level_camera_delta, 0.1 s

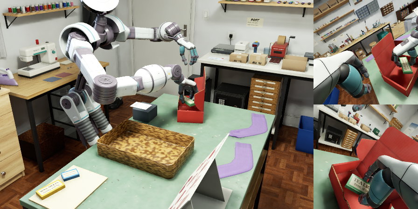R 198 733 1722, 8 99 6, 88 -10 47, 38, tips 21 20 153, 30 78 155, 6 79 154. L 216 567 1965, 10 98 -17, -83 17 53, 20, tips 21 -38 153, 30 -78 154, 6 -79 154. Base. Camera 843, 0 41 91, 100 0 0

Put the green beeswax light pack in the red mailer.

R510538507499500503486t501520496i500488496m500495498 L500500499500500500501t500500500i500500500m500500500
